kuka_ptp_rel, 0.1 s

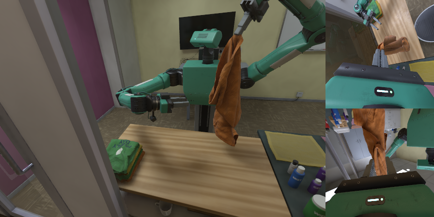R joints 81 42 -67 89 -19 76 -70, 553 -85 1142, -47 88 -12, -88 -47 1, 34. L joints 150 38 -96 89 -43 86 113, 460 115 1412, 31 -46 -83, -69 49 -53, 2. Torso joints 546. Base. Camera 1184 15 1458, -83 -28 -48, -28 96 -7

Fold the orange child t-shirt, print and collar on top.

R: PTP_REL {A1 -0.56, A2 0.20, A3 0.22, A4 0.70, A5 0.12, A6 -0.56, A7 -0.44}
L: PTP_REL {A1 -0.21, A2 0.07, A3 0.34, A4 0.12, A5 -0.21, A6 -0.01, A7 -1.30}
L: GRIP(0.0)
